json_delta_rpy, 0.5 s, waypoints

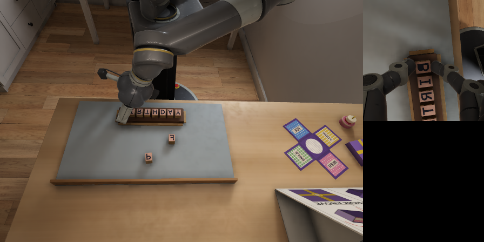R 400 -198 853, -17 -36 -92, -92 39 2, 23, tips 0 -25 176, 30 105 171, 0 22 178, -30 106 171. Camera 824 -160 1406, -51 20 -84, 27 96 7

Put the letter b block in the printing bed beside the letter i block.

{"arm": {"position": {"x": 0.0, "y": 0.1, "z": 0.0}, "grip": 0.20, "thumb": {"thumb_x": 0.0, "thumb_y": -2.7, "thumb_z": 0.1}, "index": {"index_x": 0.0, "index_y": 3.0, "index_z": -2.0}, "middle": {"middle_x": 0.0, "middle_y": 3.9, "middle_z": 0.3}, "ring": {"ring_x": 0.0, "ring_y": 3.0, "ring_z": -2.0}}}
